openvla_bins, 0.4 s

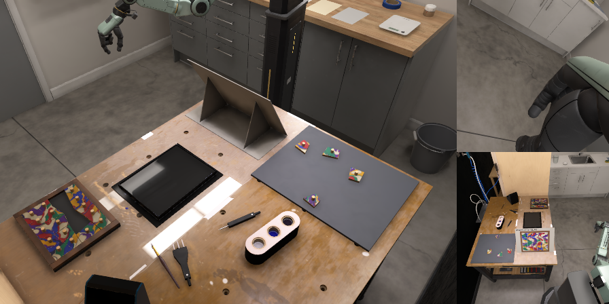R -553 -494 1782, 0 72 69, -88 33 -35, 17, tips 19 31 149, 20 81 150, 8 52 89, -13 49 80. Base. Camera 1027, 0 -72 -69

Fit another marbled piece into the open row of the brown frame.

128 129 127 128 128 128 38 128 128 128 128 128 128 128 128 128 128 128 128 113 128 121
